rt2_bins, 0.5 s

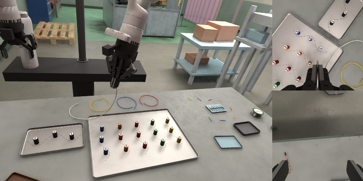R 501 -210 204, 0 0 -100, 0 100 0, 85. L 728 163 220, 23 -27 -93, -76 -65 0, 2. Camera 1249 96 529, -81 23 -54, 19 97 12

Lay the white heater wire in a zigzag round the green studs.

0 128 128 128 128 128 128 0 110 188 59 130 130 197 255
